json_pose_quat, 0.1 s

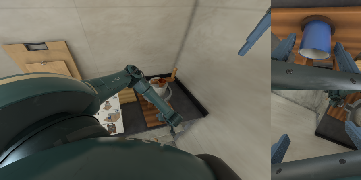R 411 -67 572, 0 0 -100, 0 100 0, 110. L 474 102 59, 45 31 -84, -56 83 0, 76. Base. Head 39 45. Camera 92 52 651, 55 45 -71, 63 -77 0
{"right": {"position": [0.411, -0.067, 0.572], "rotation": [0.000, 0.000, -1.000, 0.000], "gripper": 0.110}, "left": {"position": [0.474, 0.102, 0.059], "rotation": [0.274, -0.280, 0.916, 0.085], "gripper": 0.076}, "base": [0.000, 0.000, 0.000], "head": [0.687, 0.787]}

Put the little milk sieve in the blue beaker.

{"right": {"position": [0.411, -0.067, 0.571]}, "left": {"position": [0.459, 0.097, 0.084]}}
